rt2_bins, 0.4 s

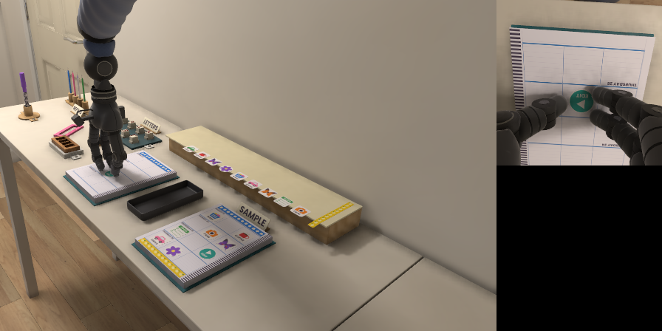R 676 0 -8, 0 -1 -100, -15 99 -1, 28, tips 0 -26 177, 15 25 178, -15 24 179. Camera 380 -1062 530, 51 74 -44, 84 -55 5

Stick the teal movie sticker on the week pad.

0 130 128 124 132 127 129 207 128 128 128 128 128 128 128 128 128
